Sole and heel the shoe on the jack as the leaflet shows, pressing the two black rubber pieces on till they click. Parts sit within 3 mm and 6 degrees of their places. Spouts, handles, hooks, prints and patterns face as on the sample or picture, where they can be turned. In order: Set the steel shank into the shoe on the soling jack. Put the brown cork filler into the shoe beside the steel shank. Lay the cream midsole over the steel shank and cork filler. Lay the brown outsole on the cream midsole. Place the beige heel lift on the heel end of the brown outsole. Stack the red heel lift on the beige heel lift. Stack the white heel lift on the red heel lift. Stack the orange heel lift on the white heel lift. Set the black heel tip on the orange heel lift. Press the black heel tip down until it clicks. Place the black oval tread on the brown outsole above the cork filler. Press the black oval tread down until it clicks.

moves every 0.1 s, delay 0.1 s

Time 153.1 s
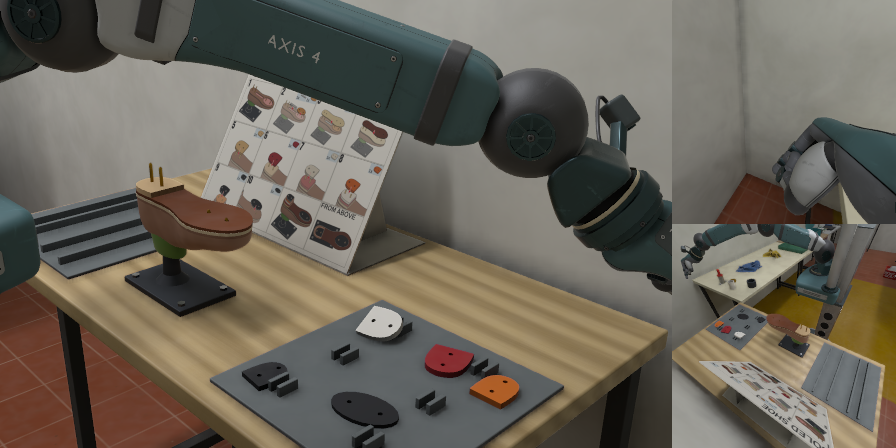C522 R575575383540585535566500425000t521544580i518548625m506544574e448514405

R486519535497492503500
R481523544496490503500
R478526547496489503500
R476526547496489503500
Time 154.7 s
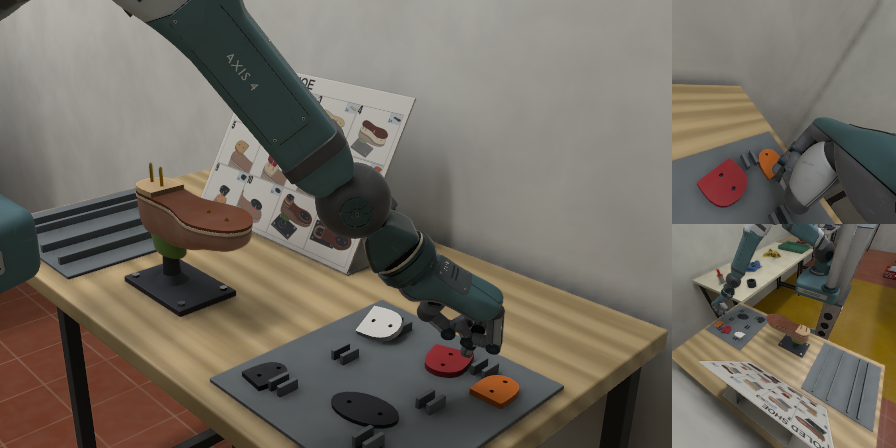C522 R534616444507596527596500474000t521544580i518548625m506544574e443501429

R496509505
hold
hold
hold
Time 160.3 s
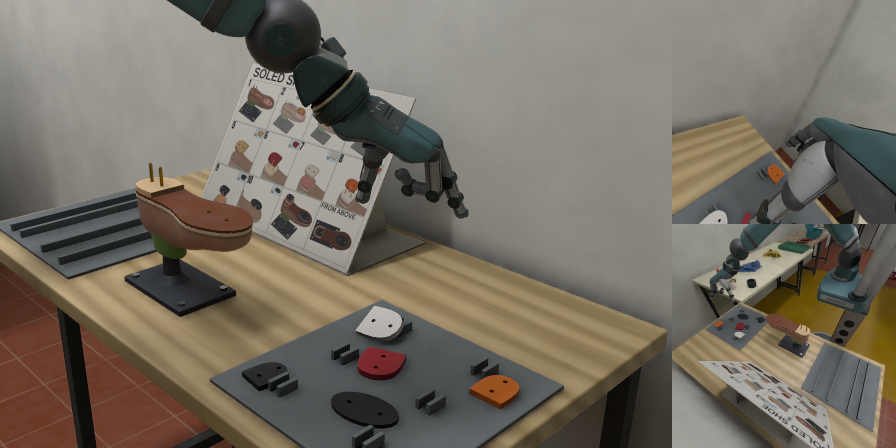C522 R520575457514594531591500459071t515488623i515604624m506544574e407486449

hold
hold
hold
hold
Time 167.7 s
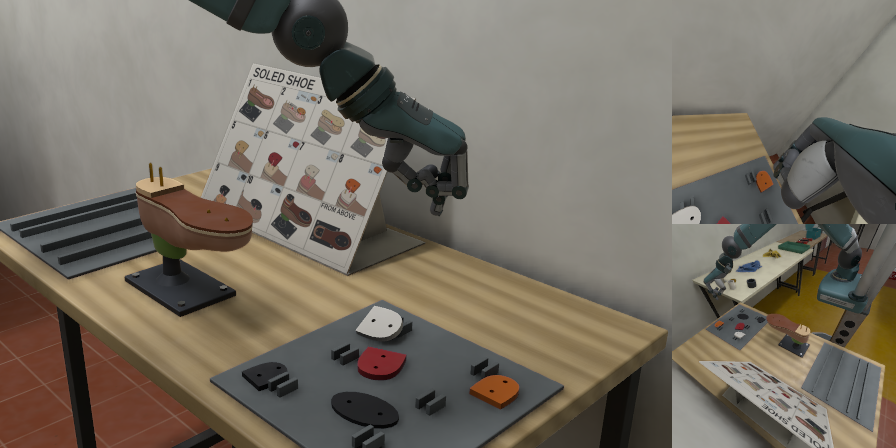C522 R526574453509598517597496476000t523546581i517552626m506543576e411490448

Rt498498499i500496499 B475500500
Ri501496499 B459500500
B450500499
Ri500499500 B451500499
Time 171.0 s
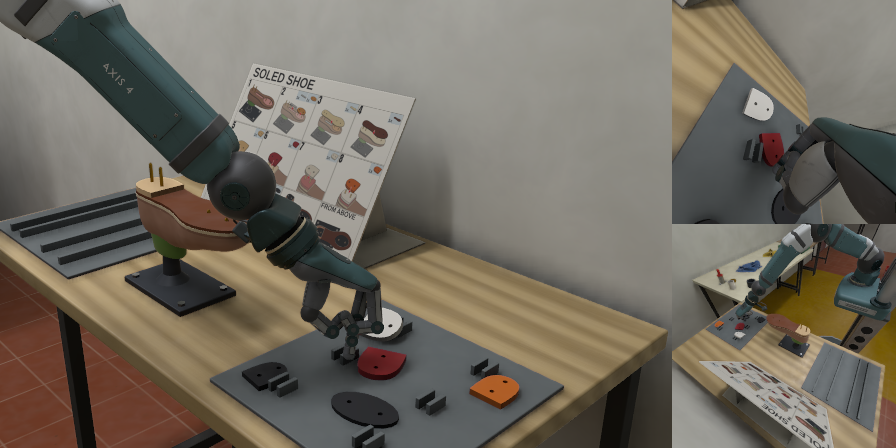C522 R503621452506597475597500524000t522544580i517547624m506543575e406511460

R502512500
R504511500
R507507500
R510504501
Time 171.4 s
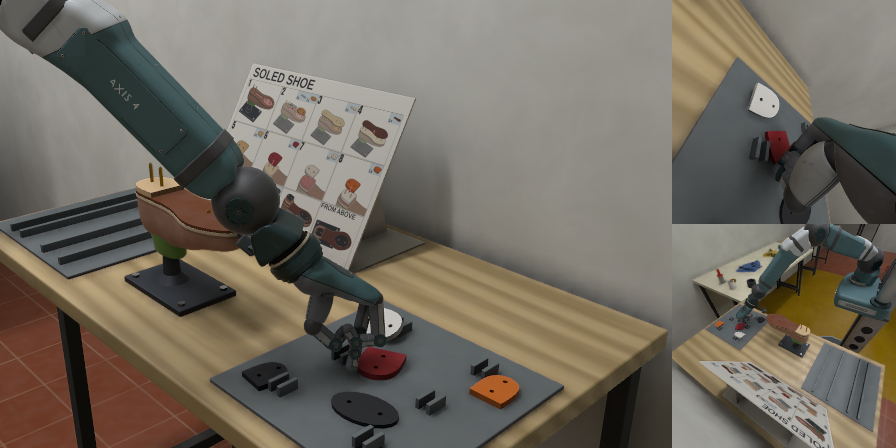C522 R505625452506597475597500524000t522544580i517547624m506543575e408516460

R512501501
R513500501
R513500500
R513500501500499500500
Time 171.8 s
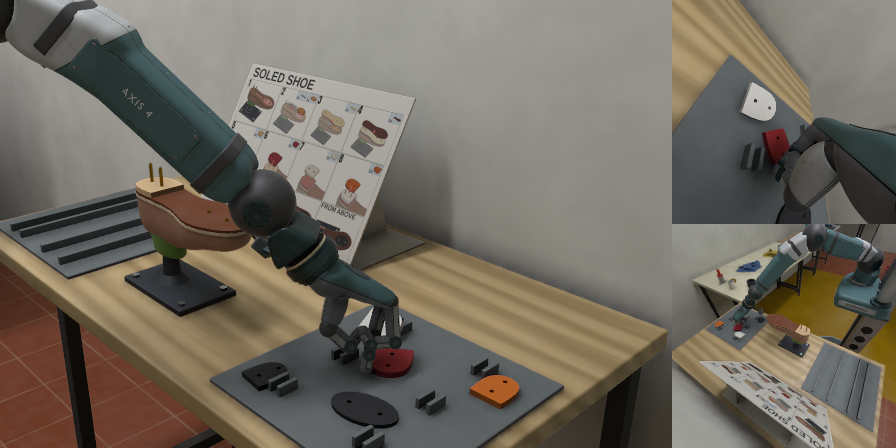C522 R510625452506597475597500525000t522544580i517547624m506543575e410520460

R513501501
R514500501
R513500500
R511500500
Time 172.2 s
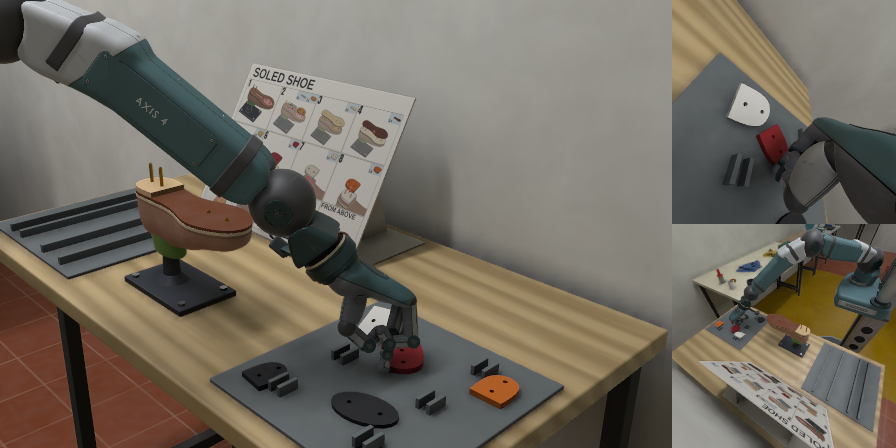C522 R516625453506597475597500525000t522544580i517547624m506543575e411526461

R508500500
R503497500
R499493501
R500487505
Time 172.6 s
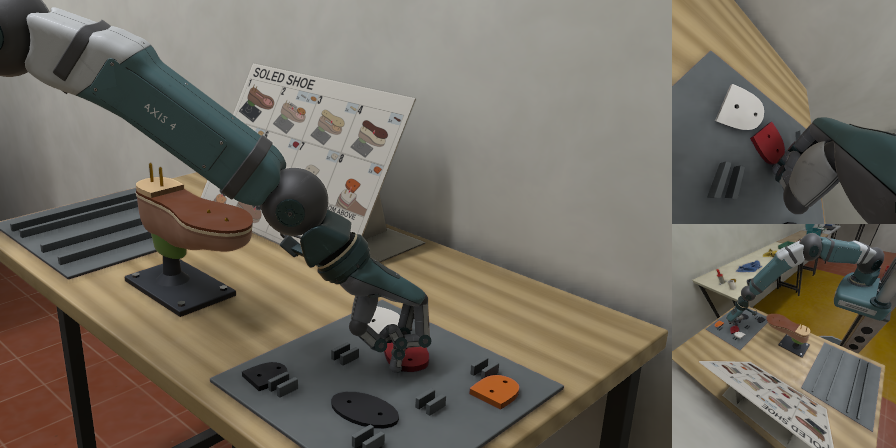C522 R517624453506597475597500525000t522544580i517547624m506543575e412527461

R504482510501500500500
R507481511501500500500
R507484510501499500500
R504491507
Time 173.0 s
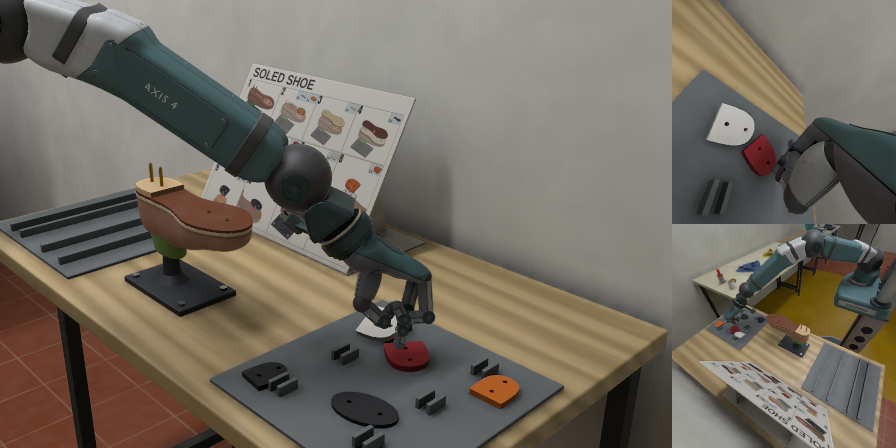C522 R519617457507597476597500526000t522544580i517547624m506543575e411524462

hold
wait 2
Rt499500502i499504501
Rt499498517i499513503
Rt497481538i497534504
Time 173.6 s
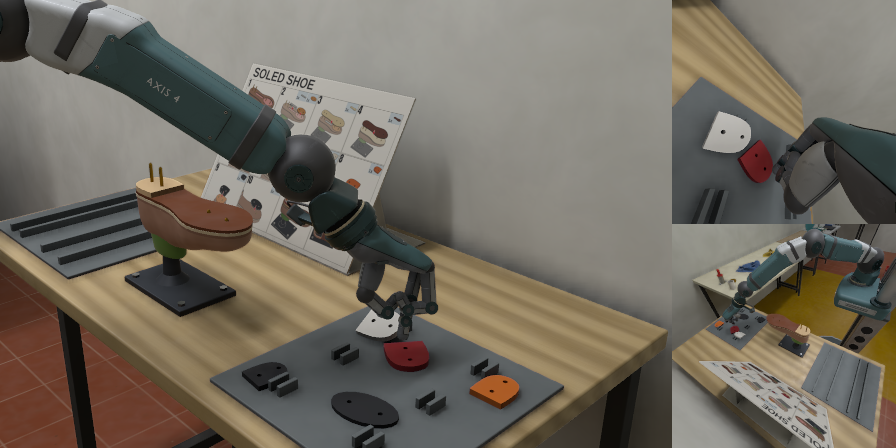C522 R520617458507597476597500526000t521544585i517550625m506543575e411524463

Rt494458541i496551500
Rt495448525i499543498
Rt497460507
Rt499481499i501513497
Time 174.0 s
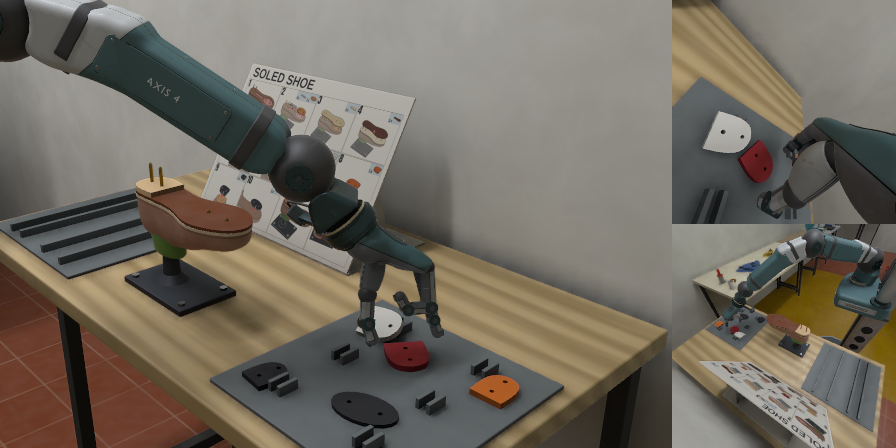C522 R520617458507597476597500526059t515495625i515596627m506543575e411524463

Rt500493498i500510497
Rt500497499
hold
Rt500499500
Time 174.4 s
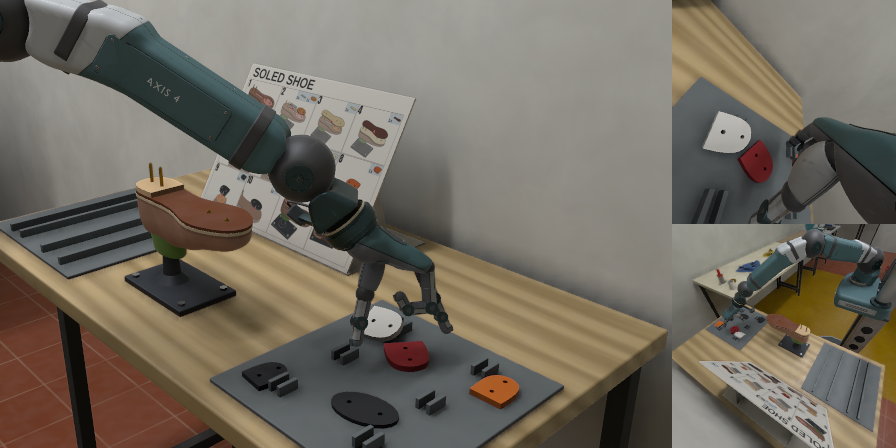C522 R520617458507597476597500526072t515487623i515605624m506543575e411524463

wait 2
R503504504502502500500t500512501i500488501
R505508509503503501500
R506512512504503501500t500514501i500487501
R505510510503503501500t500512500i500490500
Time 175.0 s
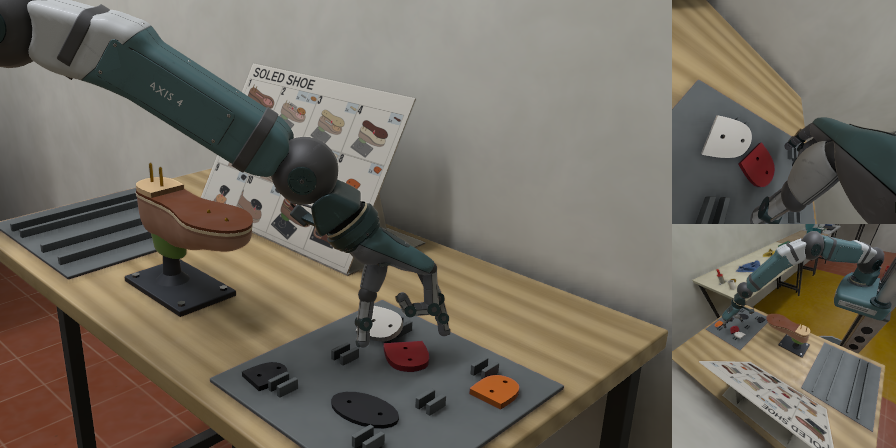C522 R521619460505598479597500524055t515498624i515593625m506543575e412528464

R503507506t500504501i500495501m500500499
Rt500504500i500497500
R500500501500500500500t500503500i500497500
Rt501510500i501491500m501500497
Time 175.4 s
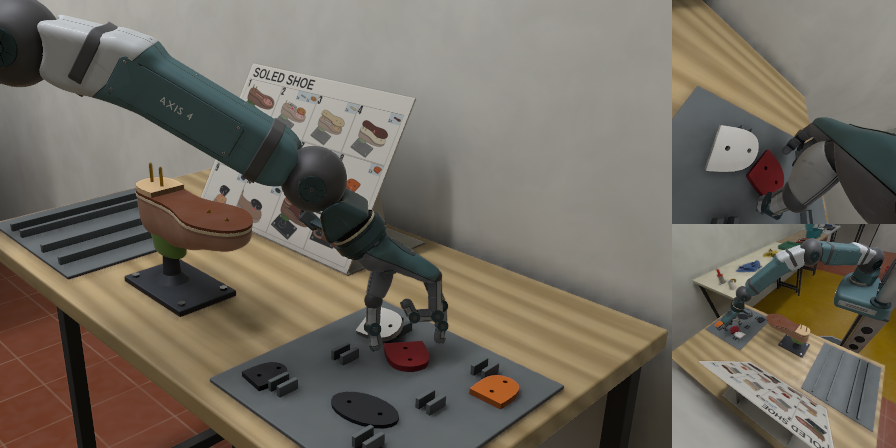C522 R522621462504598481598500522044t515506625i515587626m506543574e413531465

Rt500499500i500500499m501500500
Rt500505500i500494500m500500499
Rt500498500i500503500m500500502
hold
Ri500504500
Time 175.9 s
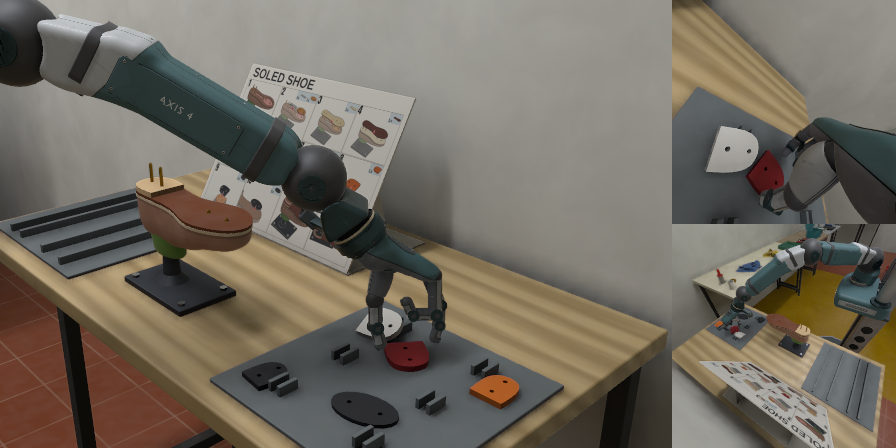C522 R522621462504598481598500522037t515511625i515582626m506543574e413531465

hold
hold
R499505500
R499510500
R499512500
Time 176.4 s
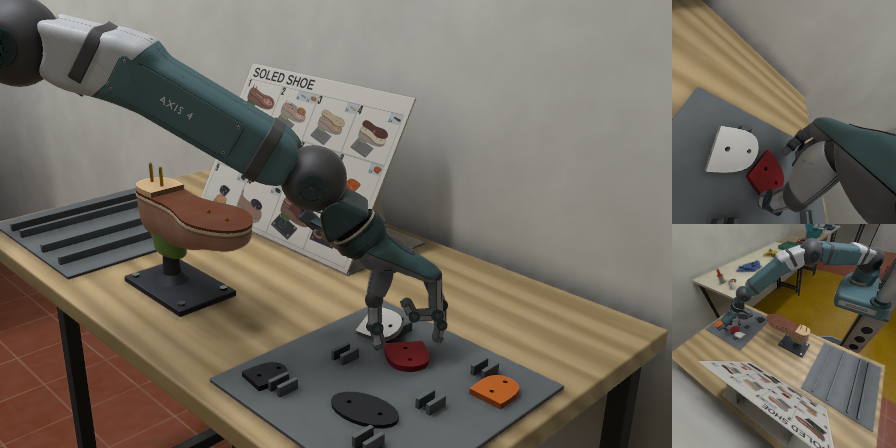C522 R522622462504598481598500522039t515509625i515585626m506543574e413532465

R500510500
R500506500
hold
hold
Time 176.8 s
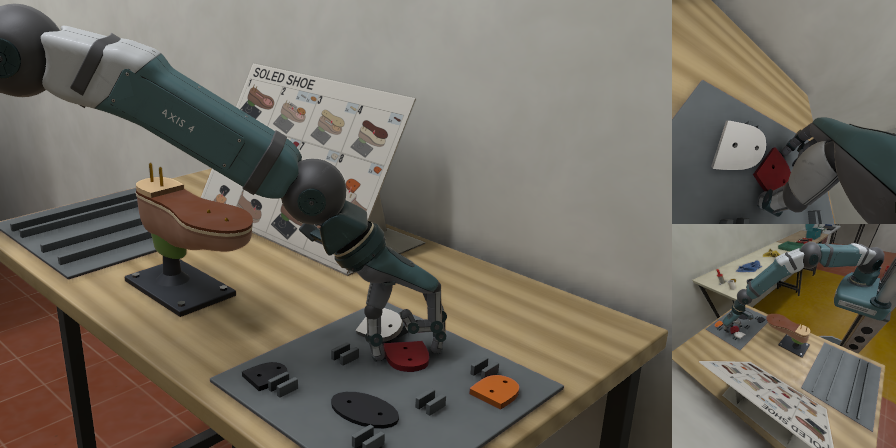C522 R522625462504598481598500522040t515509625i515585626m506543574e413534465

Rt500504500i500496500
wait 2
Ri500495500
hold
Ri500495500
Rt500498500i500495500
Ri500495500
Ri500494500
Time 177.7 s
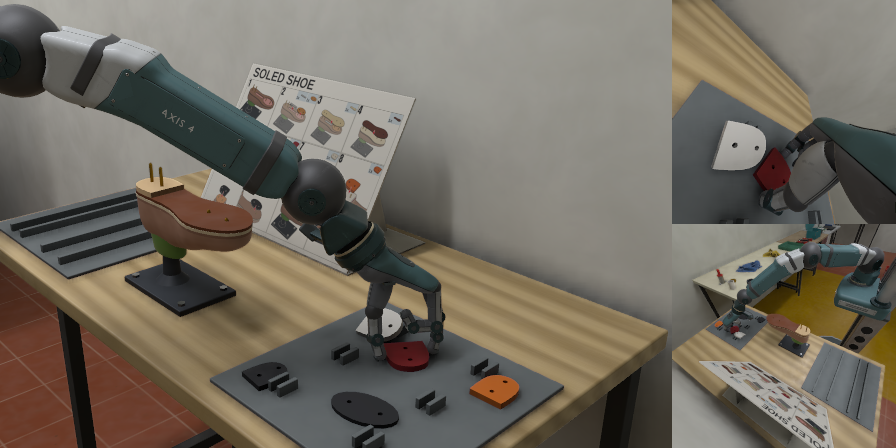C522 R522625462504598481598500522035t515510625i515578626m506543574e413534465

Ri500494500
Ri501494500
Ri501496500
Rt501503499i501496499m500500499
Rm500500498
Ri501496499m500500497
Rt500503500
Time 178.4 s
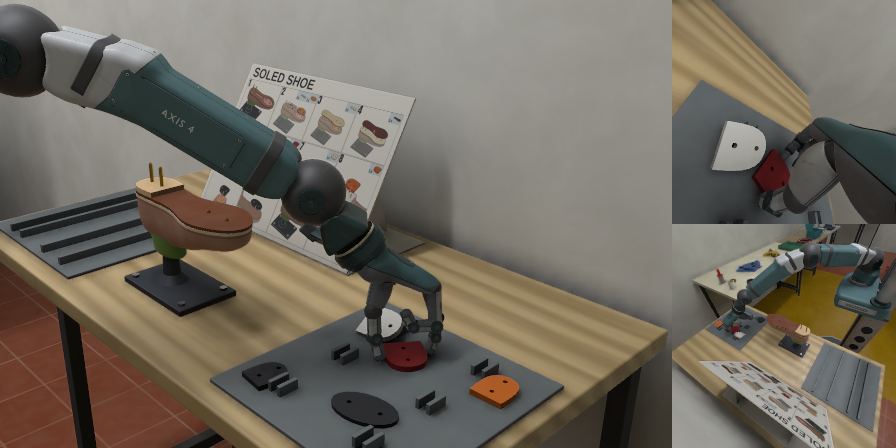C522 R522625462505598481598499522035t515509624i515575625m506543573e413534465

Ri501495500m500500498
hold
hold
hold
R499501500
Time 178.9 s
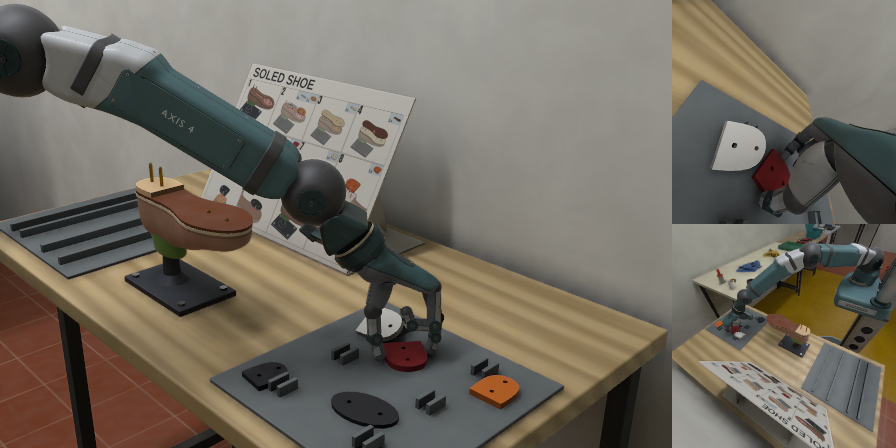C522 R522625462505598481598499522034t515509624i515574626m507543571e413534465

hold
R499500500
R499498500
R499495500
R500491500
R500489499
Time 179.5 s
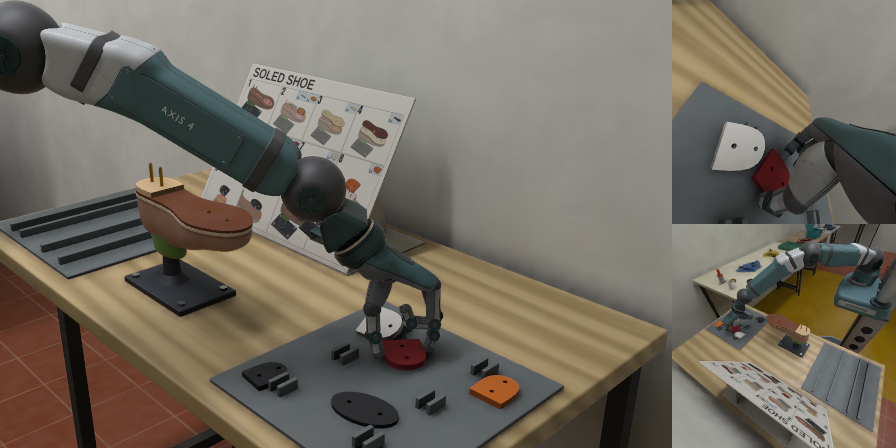C522 R522623462504598481598500522034t515509624i515574626m507543571e413532465

R500490499
R499492497
R497492486500502500500
R494490471500505500500
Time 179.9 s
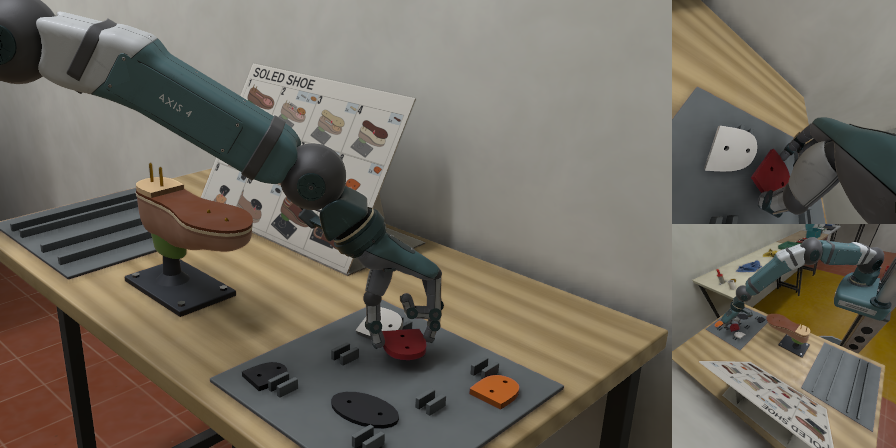C522 R522620460504598481598500521034t515509624i515574626m507543571e412529464

R491487456500507500500
R488485448500508500500
R485485444500509500500
R483486445500509500500
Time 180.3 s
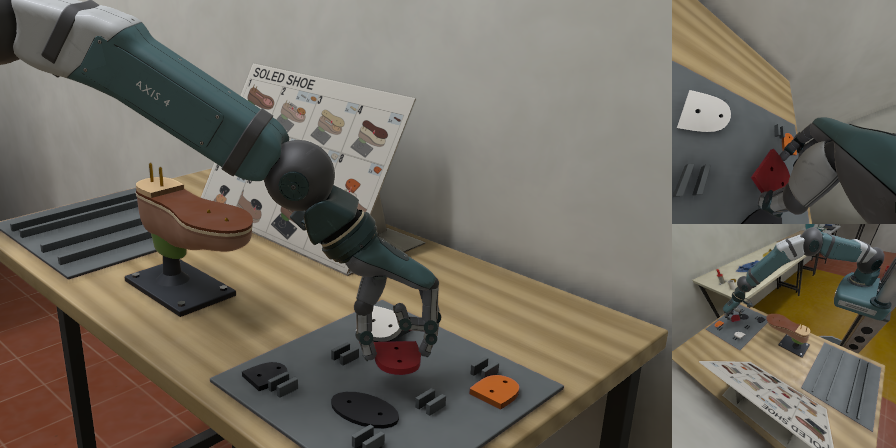C522 R517614441502598481599500510034t515509624i515574626m507543571e410522455

R482493448500508501500
R483503452500507501500
R486518462500505500500
R490527473499504500500
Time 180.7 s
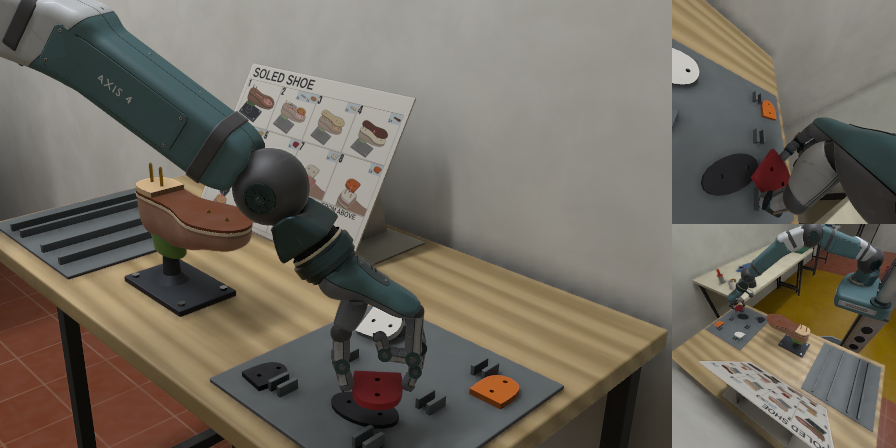C522 R511615422500598481600500500034t515509624i515574626m507543571e407519447

R494523486
R498513494500501500500
R500505499
R500503500
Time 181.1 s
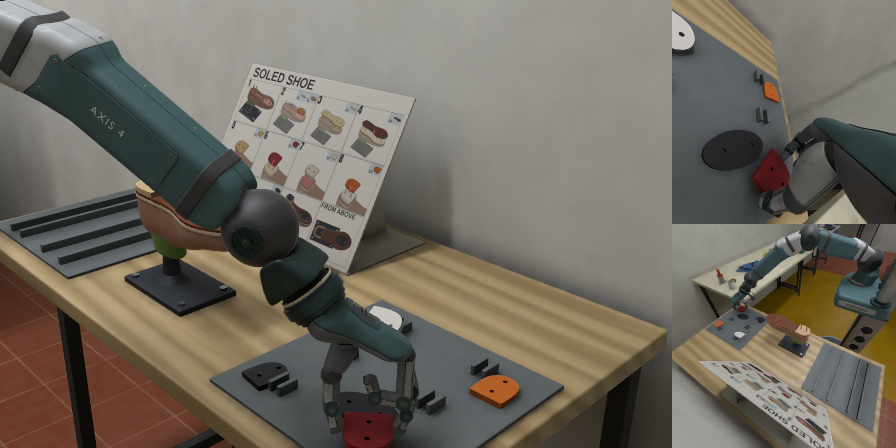C522 R509622419500598481600500498034t515509624i515574626m507543571e408523445

R500503500
hold
hold
R499502500
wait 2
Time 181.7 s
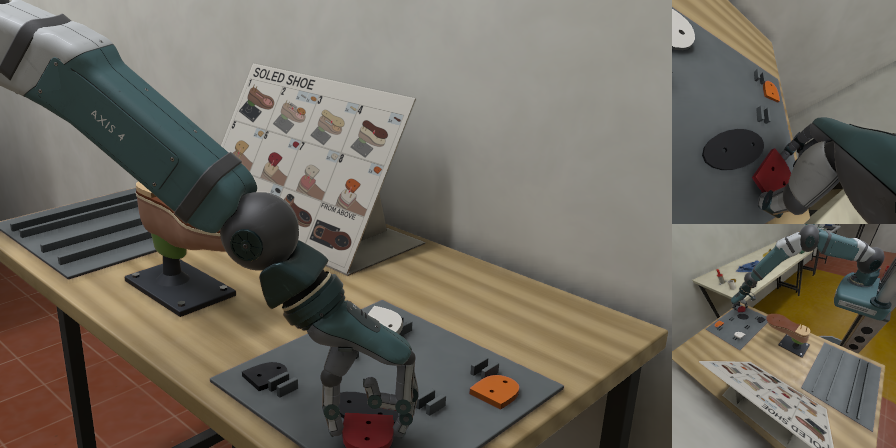C522 R509622419500598481600500498035t515509624i515574626m507543571e408523445

R500499500t502506500i500496499
R500495500t502510500i501492498m500500498
R500490500t502512500i501489498m500500497
R500486500m500500497
R500488500t500512499i501489498m500500497
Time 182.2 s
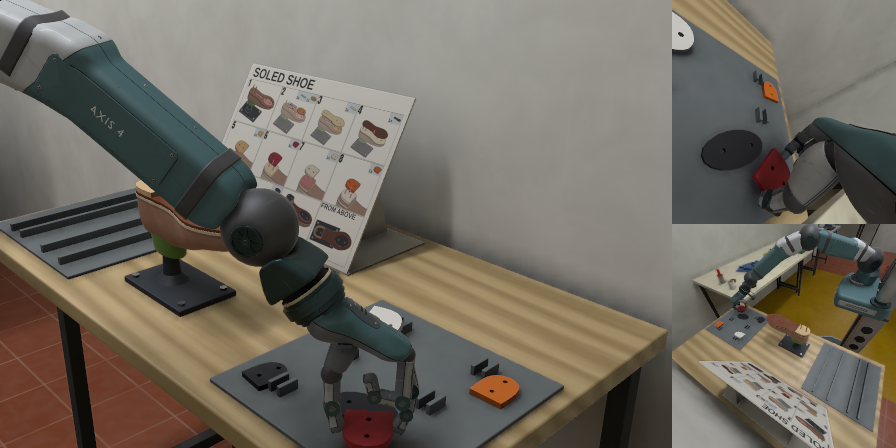C522 R509620419500598481600500498033t516510624i515573625m507543568e407521446

R500489500m500500497
R500482500m500500497
R500470500
R500455500m500501498
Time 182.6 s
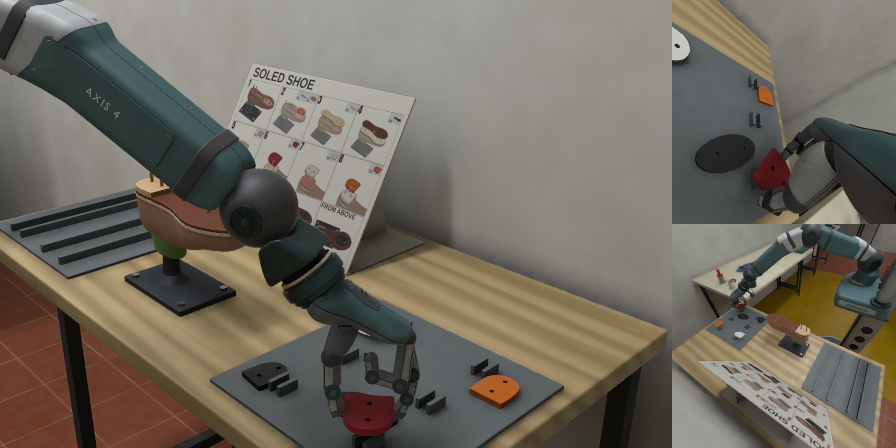C522 R509613419500598481600500498033t516510624i515573625m507544565e406516446

R499445500
R500440500
R500441500
R499446504502502501500
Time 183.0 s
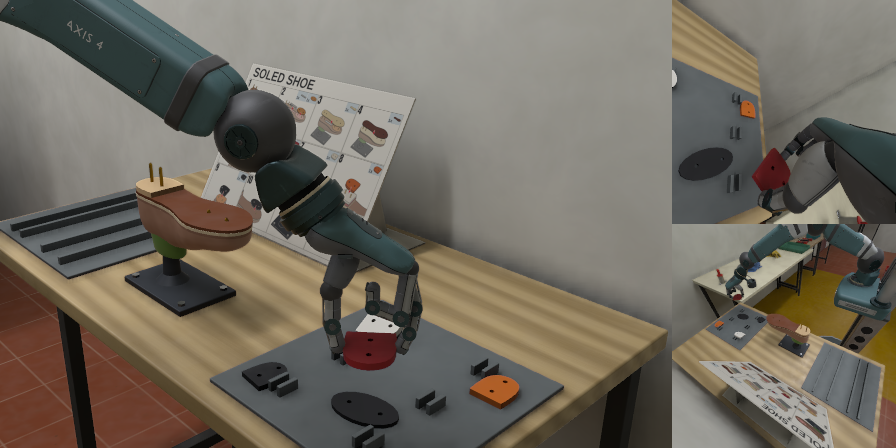C522 R509591419500598481600500498034t516510624i515573625m507544563e401505447

R498452512505504502500
R494469528511509505500
R491487543516515507500
R488498552519519509500
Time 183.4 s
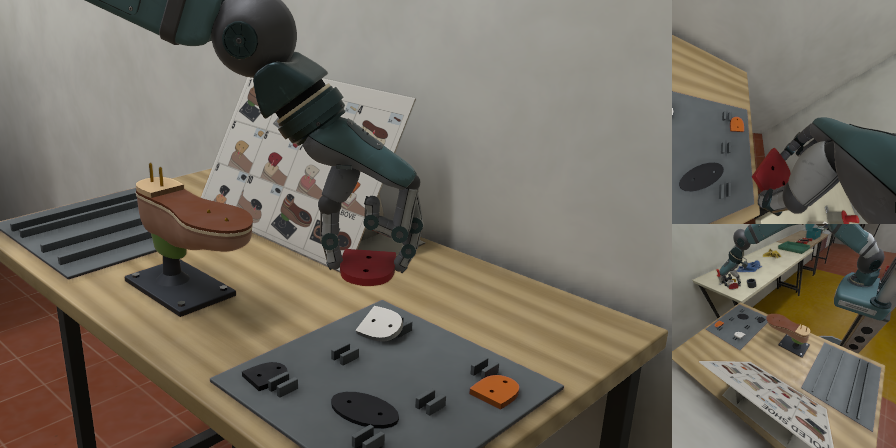C522 R507575427494599492599505489034t516510624i515573625m507544563e398499451

R485500554518521510500
R483500554517522512500
R481500553515522512500
R480501551513523512500
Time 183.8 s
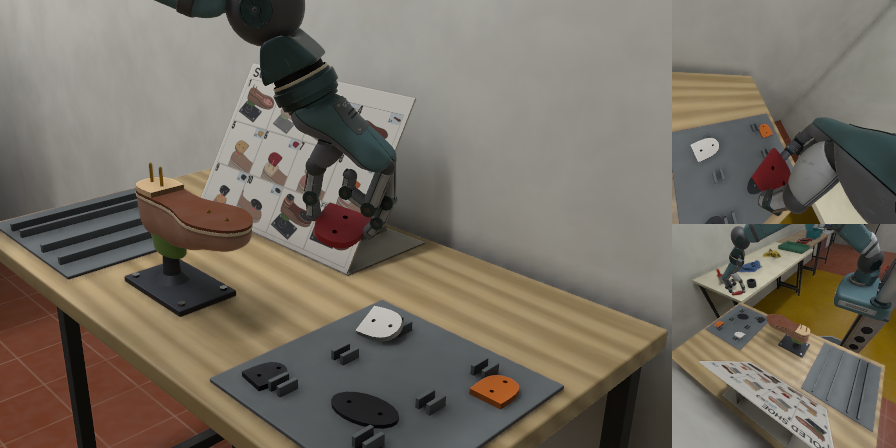C522 R500575450482596520590525464034t516510624i515573625m507544563e397496459

R477501550512523513500
R476500548510524513500
R474500547508524514500
R472501545506524514500
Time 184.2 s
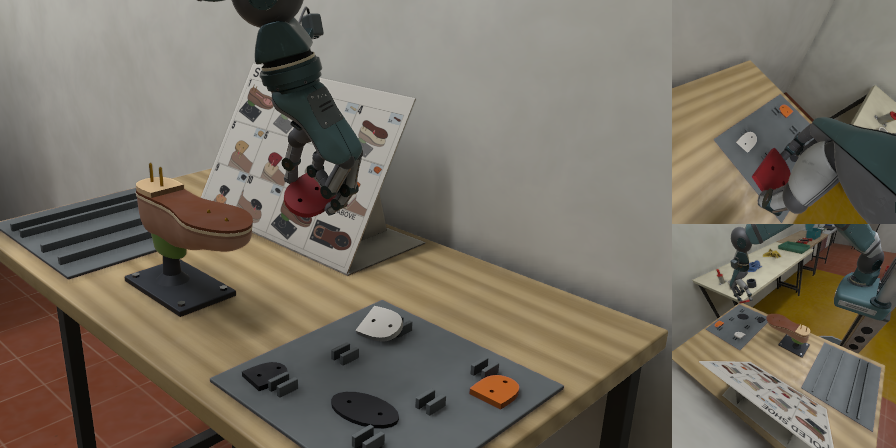C522 R491575470476588542568546443034t516510624i515573625m507544563e395493466

R471501544504524514500
R469500542502524514500
R468500541500523514500
R467500539498523514500
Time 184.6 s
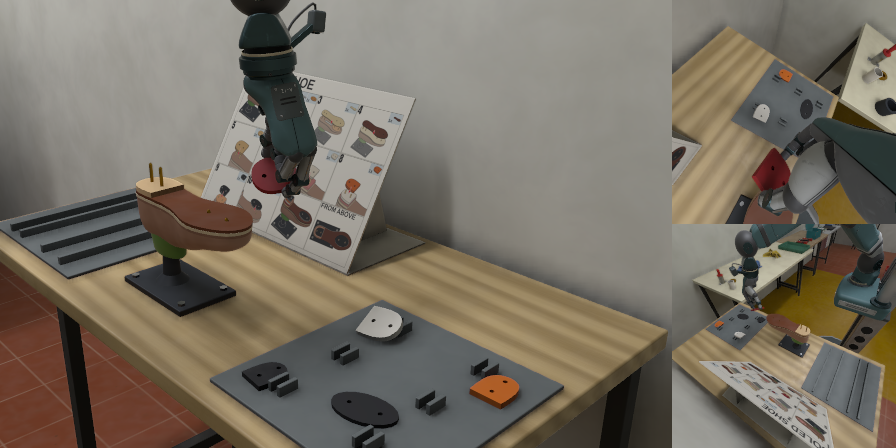C522 R478575489476580555536559428034t516510624i515573625m507544563e392489473

R466500537496523514500
R465499535494523513500
R464499534492522513500
R463499532491522512500
